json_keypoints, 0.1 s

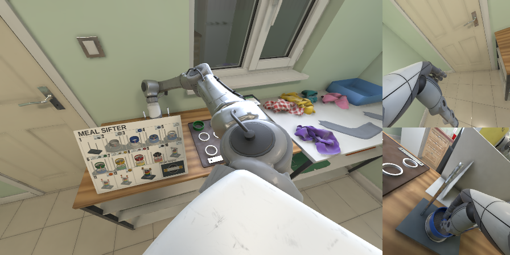R 599 -382 77, -1 0 -100, -79 61 1, 0, tips 17 40 134, 17 63 135, 7 49 68, -11 47 60. L 490 449 371, 0 0 -100, -100 0 0, 104, tips 9 10 133, 25 -112 135, 6 -113 135, -11 -113 131. Base. Head -51 45. Camera 106 -63 626, 44 -55 -71, -78 -62 0
{"right": {"points": [599.5, -382.2, 197.5, 606.7, -388.0, 77.4, 590.8, -375.9, 77.5], "thumb": [16.8, 39.6, 134.0], "index": [17.1, 62.6, 135.1], "middle": [7.3, 48.5, 68.0], "ring": [-10.7, 46.6, 59.7]}, "left": {"points": [490.7, 449.4, 491.2, 428.5, 449.2, 371.3, 552.2, 449.2, 371.0], "thumb": [8.8, 9.9, 133.1], "index": [24.9, -112.5, 134.8], "middle": [6.5, -112.6, 135.3], "ring": [-11.4, -113.3, 131.3]}, "base": [0.0, 0.0, 0.000], "head": [-0.898, 0.787]}

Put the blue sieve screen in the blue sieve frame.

{"right": {"points": [599.3, -382.5, 193.8, 606.9, -388.4, 73.8, 591.0, -376.2, 73.8], "thumb": [17.8, 47.0, 131.8], "index": [18.1, 53.8, 132.2], "middle": [7.2, 48.6, 67.9], "ring": [-10.7, 46.7, 59.7]}, "left": {"points": [490.4, 449.5, 491.3, 428.4, 449.3, 371.4, 552.1, 449.3, 371.2]}, "base": [0.1, 0.1, 0.000], "head": [-0.895, 0.786]}
